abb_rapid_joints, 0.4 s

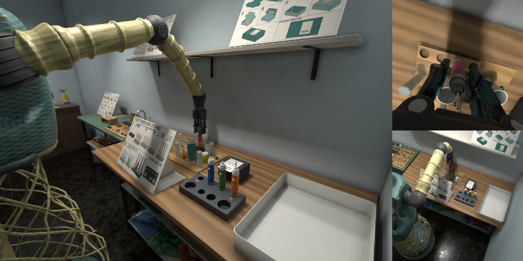R joints 109 2 7 67 -11 -42 14, 922 -192 928, 0 0 -100, -10 -99 0, 42. Torso joints 812. Base. Camera 7 -945 1335, 72 62 -32, 65 -76 -2
MoveAbsJ [108.6,2.2,7.2,67.1,-11.3,-42.0,14.4], vmax, fine, tool0;
g_MoveTo 42.3;
Set_torso [812.1];
Set_base [0.0,0.0,0.0];

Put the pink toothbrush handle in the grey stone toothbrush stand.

MoveAbsJ [108.6,2.2,7.2,67.1,-11.3,-41.9,14.4], vmax, fine, tool0;
g_MoveTo 0.0;
Set_base [0.1,0.0,0.0];
